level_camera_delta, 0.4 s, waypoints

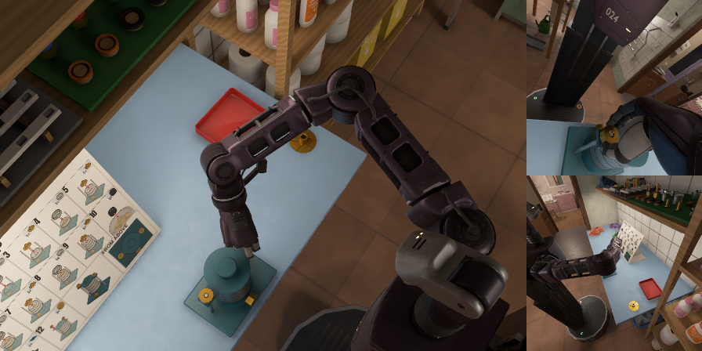R -26 1135 364, 0 100 0, 34 0 -94, 21, tips 13 21 104, 21 55 105, 5 55 105, -8 36 47, -18 35 43. Base. Camera 1305, 1 91 41, 100 -1 0

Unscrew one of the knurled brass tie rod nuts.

R499499500500483500485t500511498i498490497m500495498r500500500l501499501 B500500500
